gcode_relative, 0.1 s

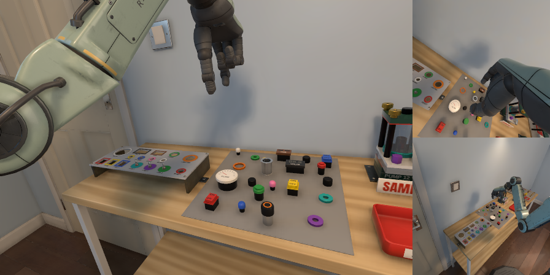R 586 28 272, 0 0 -100, 91 42 0, 44, tips 20 13 149, 19 99 150, 8 52 90, -14 48 80. Camera 244 -344 333, 57 74 -35, 76 -64 -12

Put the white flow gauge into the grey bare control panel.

G91 G1 X-0.1 Y-0.1 Z-11.8 A0.0 B0.0 C0.0 S44.1
